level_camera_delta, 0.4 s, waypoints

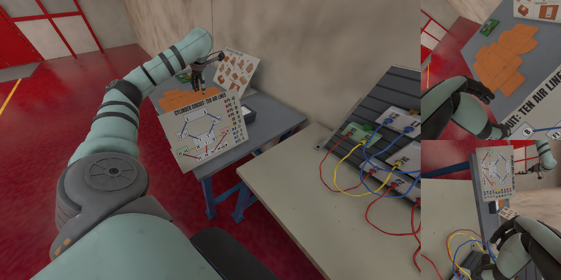R 470 316 62, 43 82 37, -65 -1 76, 13, tips 14 21 91, 14 57 92, 6 36 62. L -62 306 594, 9 98 -15, 52 -18 -84, 48, tips 13 -9 105, 17 -70 105, 3 -70 105. Base. Head 40 43. Camera 618, -4 73 68, 100 5 0

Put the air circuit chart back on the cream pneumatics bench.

R500500499500499500500t500500500i500499500m500500500 L500507499500500500491t500496500i500505500m500505500 B500500500 E500500
